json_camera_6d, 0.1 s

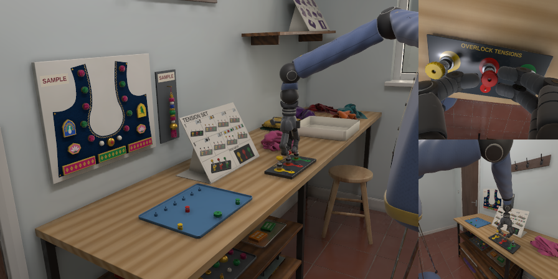R 356 63 1672, 4 96 26, 51 -24 82, 27, tips 0 -26 158, 15 24 160, -15 24 160. Camera 581, -4 -96 -26
{"arm": {"position": [0.356, 0.063, 1.672], "rotation": [-0.859, -0.103, 0.501, 0.510, -0.244, 0.825], "gripper": 0.027, "thumb": [0.000, -0.026, 0.158], "index": [0.015, 0.024, 0.160], "middle": [-0.015, 0.024, 0.160]}}

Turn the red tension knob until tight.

{"arm": {"position": [0.356, 0.063, 1.672], "rotation": [-0.857, -0.104, 0.505, 0.514, -0.244, 0.822], "gripper": 0.017, "thumb": [0.000, -0.021, 0.159], "index": [0.015, 0.019, 0.160], "middle": [-0.015, 0.019, 0.160]}}
